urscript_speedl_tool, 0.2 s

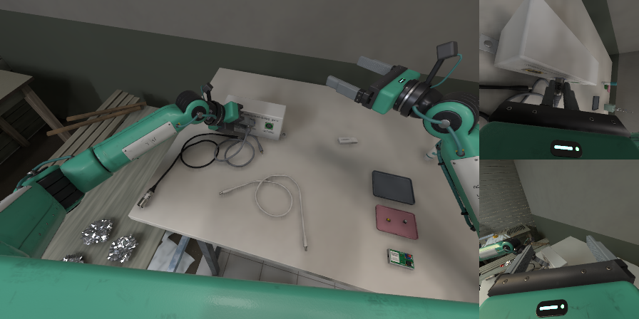R 244 300 468, -65 7 76, 76 0 65, 110. L 26 535 538, 72 62 32, 69 -69 -22, 17. Camera 603, 0 80 60, 100 0 0

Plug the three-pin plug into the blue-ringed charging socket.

speedl(in_tool([-0.001, 0.003, 0.000, 0.00, 0.00, 0.00]), a=5) # right
rq_move(0) # right
speedl(in_tool([-0.004, 0.001, 0.000, 0.00, 0.00, 0.00]), a=5) # left
rq_move(254) # left
